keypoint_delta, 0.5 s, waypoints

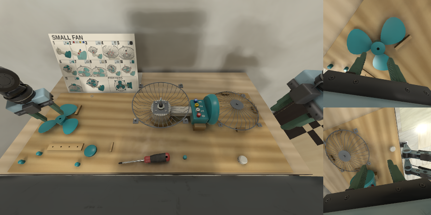R 350 288 173, -1 100 1, -7 1 -100, 52. L -474 429 262, 0 100 0, 85 0 53, 54. Base. Head 0 55. Camera 516, 0 82 58, 100 0 0

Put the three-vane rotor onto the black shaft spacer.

R500500500 L495541511499501500499501500
